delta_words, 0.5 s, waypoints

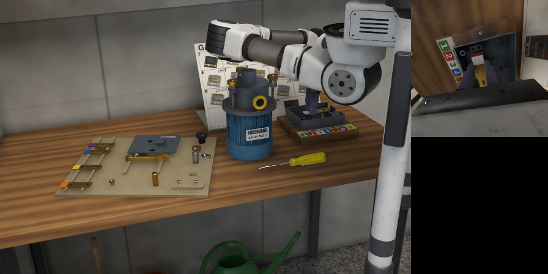R 312 583 1469, -7 100 -1, -25 -1 97, 24. Base. Camera 663, -2 41 91, 100 5 0

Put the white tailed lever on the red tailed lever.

R down 12 close 24 B499500500
